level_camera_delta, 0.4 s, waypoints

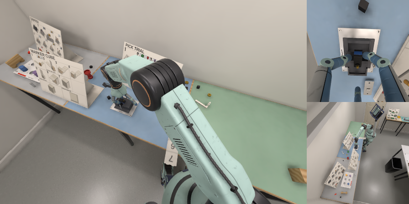R -202 639 401, -2 100 -1, 76 2 64, 83, tips 0 -26 147, 25 8 151, -84 48 139. Base. Head 5 59. Camera 706, 0 86 52, 100 0 0

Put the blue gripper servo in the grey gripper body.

R500500500500500500506t500497500i504508499m500500500 B500500500
